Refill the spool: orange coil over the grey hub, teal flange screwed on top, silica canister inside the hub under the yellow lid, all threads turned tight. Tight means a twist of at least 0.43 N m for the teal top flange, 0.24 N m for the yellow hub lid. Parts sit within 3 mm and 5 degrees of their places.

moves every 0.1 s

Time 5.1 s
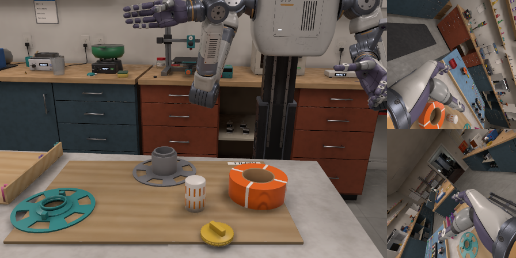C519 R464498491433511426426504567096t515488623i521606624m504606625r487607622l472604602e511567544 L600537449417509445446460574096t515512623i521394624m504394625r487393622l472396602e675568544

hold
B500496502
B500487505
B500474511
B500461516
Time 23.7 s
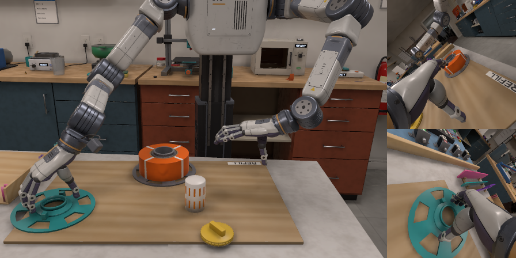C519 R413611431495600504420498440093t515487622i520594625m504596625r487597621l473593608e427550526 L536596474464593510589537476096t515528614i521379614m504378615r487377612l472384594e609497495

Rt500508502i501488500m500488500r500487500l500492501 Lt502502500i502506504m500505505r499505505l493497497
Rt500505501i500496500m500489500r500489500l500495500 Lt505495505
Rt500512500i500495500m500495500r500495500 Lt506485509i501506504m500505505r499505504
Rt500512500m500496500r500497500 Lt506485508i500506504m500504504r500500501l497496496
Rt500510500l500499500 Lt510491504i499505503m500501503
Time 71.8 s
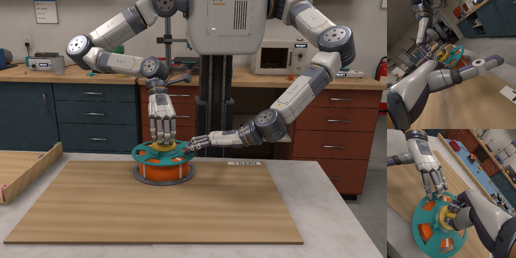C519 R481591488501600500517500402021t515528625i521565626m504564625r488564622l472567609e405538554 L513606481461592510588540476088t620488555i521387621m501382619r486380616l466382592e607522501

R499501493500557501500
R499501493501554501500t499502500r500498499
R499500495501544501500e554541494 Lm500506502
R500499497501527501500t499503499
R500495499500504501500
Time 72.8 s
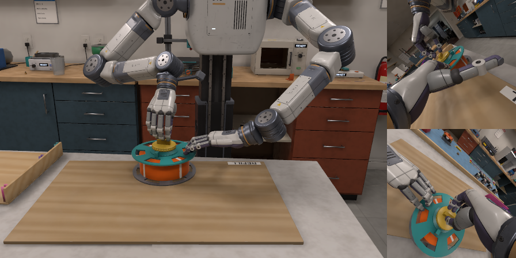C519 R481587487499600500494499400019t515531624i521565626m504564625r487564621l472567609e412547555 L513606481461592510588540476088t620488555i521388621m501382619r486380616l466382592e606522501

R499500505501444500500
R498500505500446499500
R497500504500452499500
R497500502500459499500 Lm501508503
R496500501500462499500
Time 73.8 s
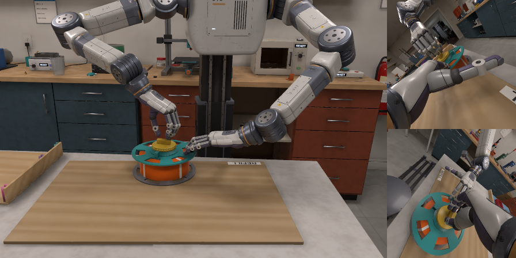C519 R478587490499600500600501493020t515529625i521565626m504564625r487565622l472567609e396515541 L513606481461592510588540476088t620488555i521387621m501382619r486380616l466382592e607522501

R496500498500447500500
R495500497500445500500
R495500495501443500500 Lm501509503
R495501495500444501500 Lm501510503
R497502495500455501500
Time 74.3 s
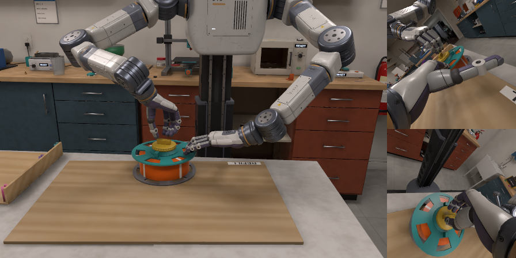C519 R476587489501600500563500578020t515529625i521565626m504564625r487565622l472567609e408528526 L513606481461592510588540476088t620488555i521387621m502382619r486380616l466382592e607522501

R498504496500470501500
R499507498500489501500
R499511500500505501500
R501511502500526501500
R502507503500543500500 Li501501500m501510503
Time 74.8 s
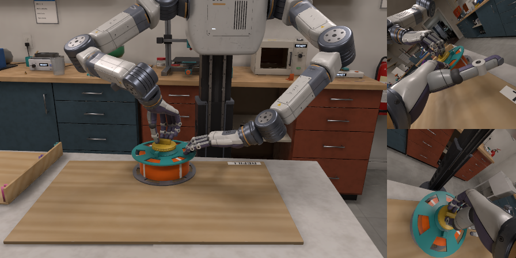C519 R475590489500600500554500584020t515529625i521565626m504564625r487565622l472567609e411531523 L513606481461592510588540476088t620488555i521387621m502382619r486380616l466382592e607522501

R503503503500553500500 Lm501511503
R504501503500556500500
R505501501500557499500r501498500e473472533
R506501500500555499500
R505501499500550500500
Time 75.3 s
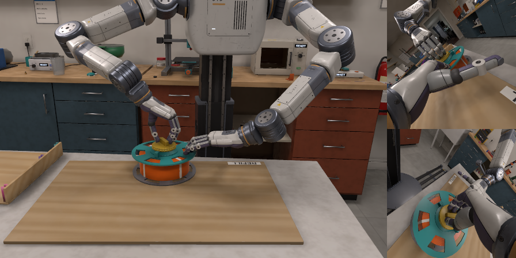C519 R478591490499600500600501504021t514529625i521565626m504564625r488567622l472567609e398520540 L513606481461592510588540476087t620488555i521388621m502383619r486380616l466382592e607522501

R504501499500545500500r500497499e490487519
R504501498500542499500e496503523 Lm501511503
R505500498500541499500r500496499e503524531
R505500497500543499500e513545540
R504501496499546500500t501502499e525559545
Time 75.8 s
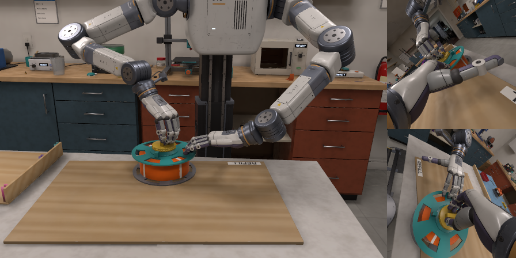C519 R481591490500600501575500434022t514528625i521565626m504564625r488565622l472567609e398526554 L513606481461592510588540476087t620488555i522388621m502383619r486380616l466382592e607522501

R503500494499551501500r500497499e540569544
R502500493500555501500t502503499 Lm501511503
R501500493500556500500
R500500493500556500500 Lm501512503
R499500493500555501500r499497499
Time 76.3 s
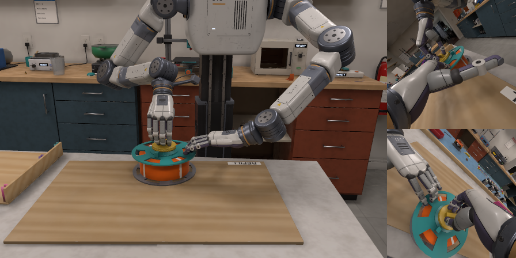C519 R481591487501600500490500400021t516529624i521565626m504564625r488565621l472567609e426560571 L513606481461592510588540476087t620488555i522388622m502383619r486380616l466382592e606522501

R500500494500549501500t500503500
R500500495501537501500e552523490
R500500497501523501500r500499500e530512490
R500500498500510500500
hold
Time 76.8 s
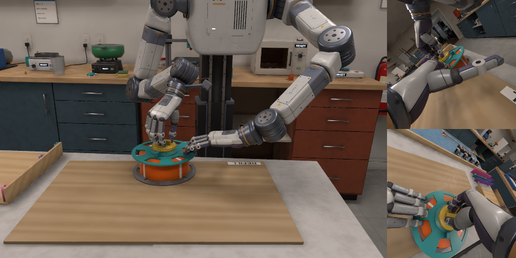C519 R481591485500600500438500422020t515529625i521565626m504564625r487564621l472567609e449571568 L513606481461592510588540476087t620488555i522388622m502383619r486380616l466382592e606522501

R500500499500500500500r501499500
Rt500502499m500501500r501500500l500501500
R501500499500496500500t500489500i500512500m500513501r500513500l500513500
R501499499500490500500t500473499i500524500m500522501r500523500l500524499
R497500501500475501500t501464499i500531500m500527501r500530500l498525497 Lm501513504
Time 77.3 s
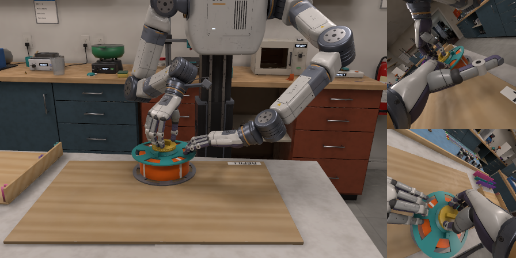C519 R481591485500600500446500416056t515511625i521583626m504581626r487582622l472586610e447570569 L513606481461592510588540476087t620488555i522388622m502383619r486380616l466382592e606522501

R493501504500456501500t500476499m500522499r500521499l501515496
R493501506500444500500t500490500i500510499r500512499l501507497e414450504
R496500505500439499500l501504498e412435489
R499500503500440499500t500501500l500503499e423427474 Lm501513503
R501500501501440499500
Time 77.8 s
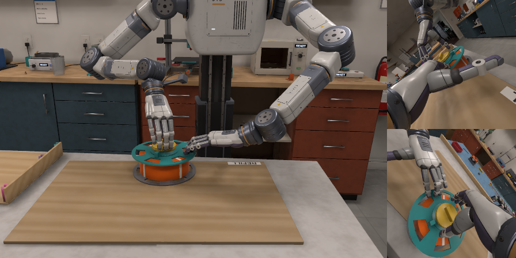C519 R479591488499600500541500409088t515495624i521598625m504598625r487599621l472599605e410545566 L513606481461592510588540476087t620488555i522388622m502384619r486380616l466382592e607522501

R500500500501444499500 Li500499499
R498499499500451499500
R498499499499457499500
R498500499500458499500
R498500499500456499500
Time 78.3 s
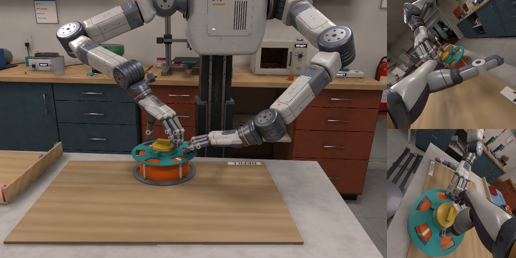C519 R478591488499600500596501471088t515495624i521598625m504599625r487599621l472599605e397522547 L513606481461592510588540476087t620488555i521388622m502384619r486380616l466382592e607522501

R499500499500455500500
R499500499500449500500
R500501499501445500500 Lm501513503
R500503498501454500500
R500505498500470500500 Lm501514503
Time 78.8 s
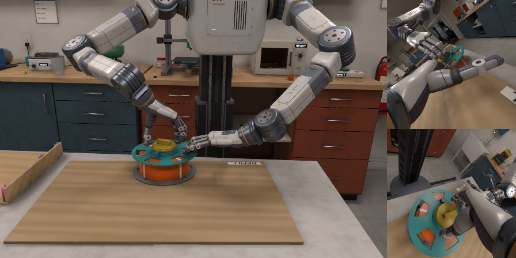C519 R478591488500600500589500546088t515495624i521598625m504599625r487599621l472599605e406532534 L513606481461592510588540476087t620488555i521388622m502384619r486380616l466382592e607522501

R499508499500484500500
R499509500
R500508500
R500505499
R500503499 Li501499499
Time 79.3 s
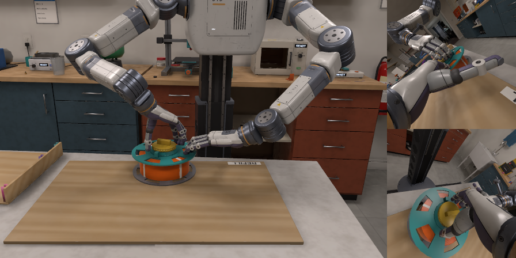C519 R478595488500600500581500558088t515495624i521598625m504599625r487599621l472599605e409534531 L513606481461592510588540476087t620488555i521388622m502384619r486380616l466382592e607522500

hold
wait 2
Rt500512500i500489500m500489500r500488500l500492503
Rt500513500i500488500m500488500r500487500l500491504
Rt500512500i500489500m500488500r500488500l500492503
Rt500504500i500499500m500499500r500497500
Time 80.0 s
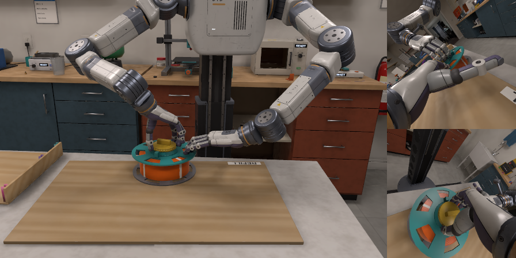C519 R478595488500600500581500558069t515505624i521589625m504589625r487586621l472590609e409535531 L513606481461592510588540476087t620488555i521388622m502384619r486380616l466382592e607522500

Rt500517500i499493501m500497500
Rt501531497i499486500m500493499 Lm501515504
Rt502534495i499483499m500491499
R501501500500501500500t502535494i500480498m500488498r500498500l500498500
R501501500500503500500t502534494m500487499l500497500
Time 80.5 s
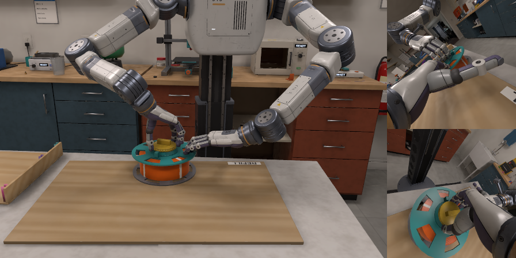C519 R477595488500600500582500557067t515508625i522589625m504590625r487585621l473587609e409534532 L513606481461592510588540476086t620488555i521388622m502384619r486380616l466382592e607522501

R501501500500507500500i499480499r500498500
R501501500501514500500
R502500499501524500500
R502501499500532500500
R502501499500535500500
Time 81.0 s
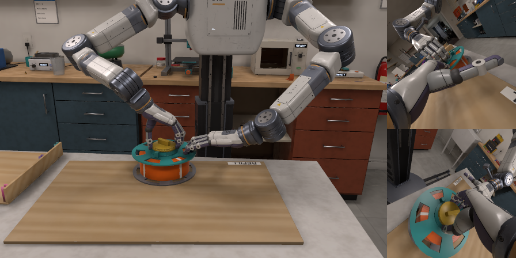C519 R478595488500600500597500523067t514507625i522589625m504590625r487584621l473586609e405532538 L513606481461592510588540476086t620488555i521389622m502384619r486380616l466382592e607522501

R501500499500533499500 Li501498499
R501500498500529499500t505535494r500495500
R501500498500525500500 Lm502515503
R501500497500524500500t509533495i498482499
R501500497499519500500
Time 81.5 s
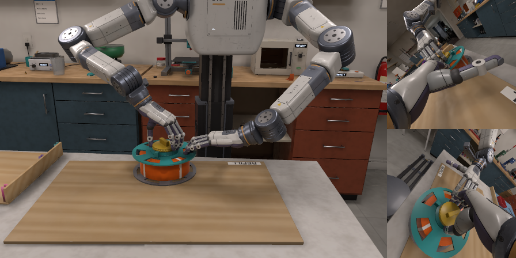C519 R479595489500600501598500478066t509507624i524588626m505590625r487584622l473586609e399526545 L513606481461592510588540476086t620488555i521389622m501384619r486380616l466382592e607522501

R500500496499511500500t512532496i497483499m499488499
Rt512531496 Li500498499
Rt513531496i496484499
Rt513534494i496482498m499487498
Rt513535494i496481499r500497500
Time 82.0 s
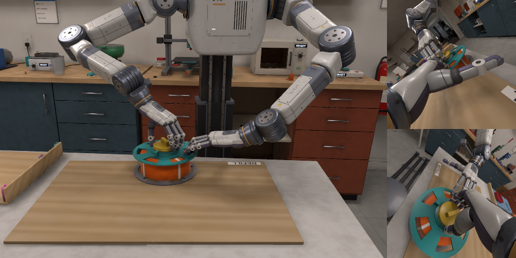C519 R479595489500600500597500475067t512507624i524588626m505590625r487583622l473586609e399525546 L513606480461592509589540477086t620488555i521389622m500384619r486380616l466382592e607522501

Rt513536494
Rt513534495i495481499
Rt511529496i496484499m499489499r500498500
R498500497500499500500t504512500i498493500m499496500r500499500
R498500497500495500500t499499500i501500500m500501500r500501500l500501500
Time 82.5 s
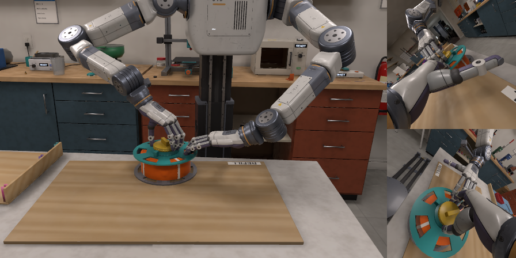C519 R479595489500600500597500477068t514507625i523589626m505591625r487583622l473586609e399525546 L513606480461592509589540477086t620488555i521388622m500384619r486380616l466382592e607522501

R498499497499492500500t499497500i501502500m500503500r500503500l500503500
R498496497499491500500t498496500i500504500m500505500r500505500 Lm504515504
R498488498t500485499i498513500m500513500r500515500l500511496 L502505503
R497479499t501487499i497512499m499510500r501514500l500512495 L502501503i500498499m504515504
R491467499497504500500t502492499i498506499m499504499r501512500 L501498502
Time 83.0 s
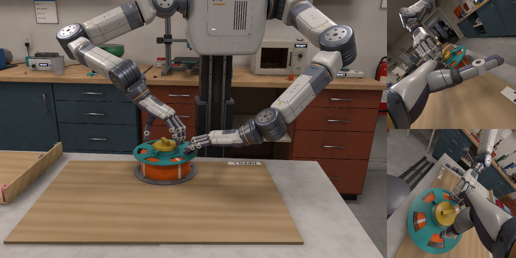C519 R478589488500600499599499486095t514492624i522602625m505603626r487599622l473598605e398523545 L513605481462592510589540477085t620488555i521388622m501387620r486380616l466382592e607521500

R484458499493510499500i499499500 L502494502i501502501m501498501
R475460499490516498500l500502499 L505491501
R470468497487520496500i499502499 L507488500
R469476496486520496500e497406504 L508487499
R476483497489515496500i500504499e502442508 L509490498
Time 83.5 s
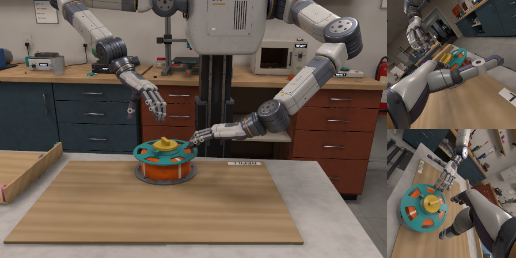C519 R466573486501598481592491461093t515491624i521597627m504602625r488602622l473601604e391483548 L516601481464593510589538476085t620488555i522390623m502384621r486380616l466382592e610516499

R484489497493510496500 L510493497
R488495498495507497500 L509496498
R488495499495507498500 L508496498
R489495499495507498500 L509496498
R489495499496507498500 L509495498
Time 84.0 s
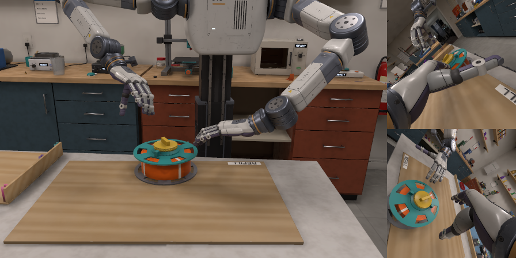C519 R458568485503595469583481448095t515491624i521602626m504601625r488602622l473601604e390478558 L521597480464593510589537476085t620488555i522390623m502384621r486380616l466382592e614513500

R489495499496507498500 L510496498
R488495499495507498500 L514495496
R487495498494508498500 L520494494
R487495498494508497500e500515528 L525492493
R492496499496506498500e501509517 L530492493
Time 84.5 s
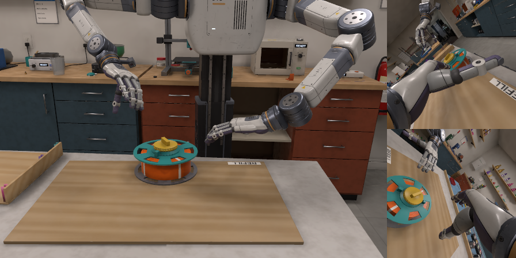C519 R452565484502592460575472440095t515491624i521602626m504601625r488602622l473601604e390484571 L531594477464593509589537476085t620488555i522390623m502384621r486380616l466382592e619510501

Re500503508 L532491492
L528493492
L522494493
L512497497
hold
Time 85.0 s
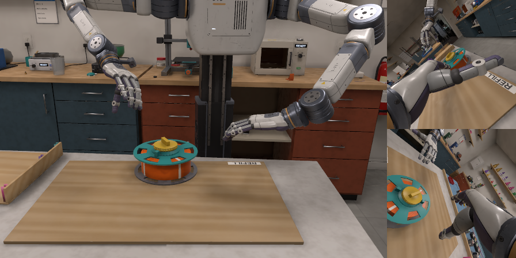C519 R452565484502591460574472439095t515491624i521602626m504601625r488602622l473601604e390485573 L542591474464593510589538476086t620488555i522390623m502384621r486380616l466382592e627507504

hold
L500500500
hold
hold
hold
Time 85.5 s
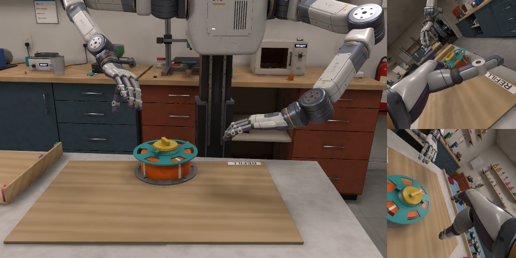C519 R451565483502591460574472439095t515491624i521602626m504601625r488602622l473601604e390485573 L542591474464593510589537476085t620488555i522390623m502384621r486380616l466382592e627507504

hold
hold
hold
hold
hold
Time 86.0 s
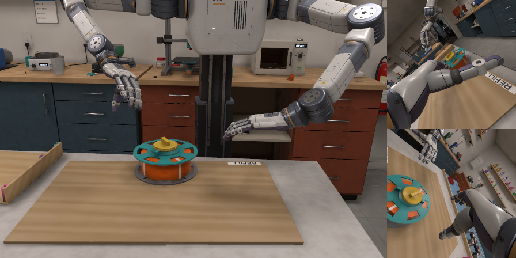C519 R451565484502591459574472439095t515491624i521602626m504601625r488602622l473601604e390485573 L542591474464593510589537476085t620488555i522390623m502384621r486380616l466382592e627507504

done
